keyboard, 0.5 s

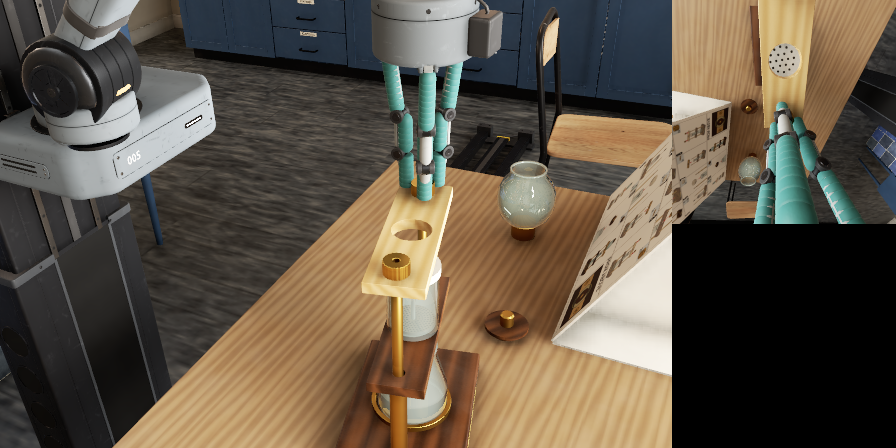R 72 358 670, 0 100 0, -88 -1 -48, 22. Camera 638, -3 52 85, 100 6 0

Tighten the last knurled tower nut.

> z16
